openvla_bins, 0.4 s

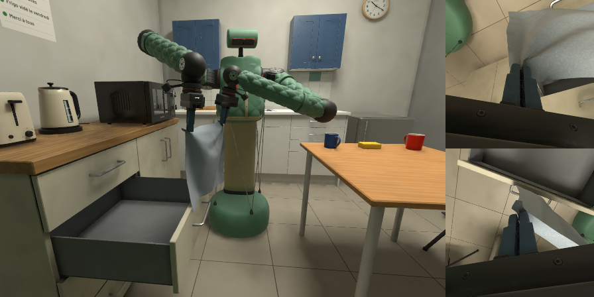R -116 -72 732, -8 97 22, -46 -23 86, 2. L 0 -131 981, -21 93 31, -68 9 -73, 3. Camera 1066, 0 -97 -24

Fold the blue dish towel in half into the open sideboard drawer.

70 121 120 124 111 131 11 53 120 126 131 112 129 13
